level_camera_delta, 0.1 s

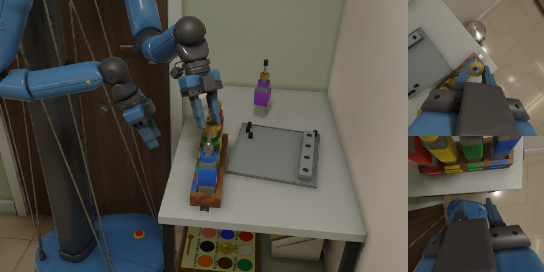R -127 678 1035, 42 91 0, -1 0 -100, 45. L 23 564 944, 23 91 -36, -84 0 -53, 33. Base. Camera 807, 1 54 84, 100 -2 0

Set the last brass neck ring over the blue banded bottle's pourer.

R500500500 L499511501500500500488 B500500500
